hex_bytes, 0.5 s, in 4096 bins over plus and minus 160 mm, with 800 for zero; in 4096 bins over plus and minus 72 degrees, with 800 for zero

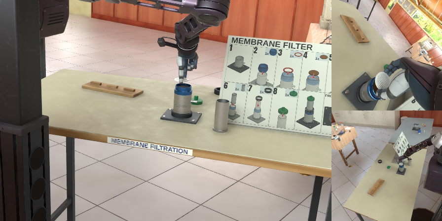R 74 407 1542, 0 100 0, 11 0 99, 44, tips 13 10 105, 19 68 105, 5 66 106, -8 34 54, -18 33 49. Base. Camera 1342, 2 32 95, 100 -5 0

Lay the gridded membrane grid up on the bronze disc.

7BD7CB8268008008007BC800800800800800800800800800800800800800800800800800800
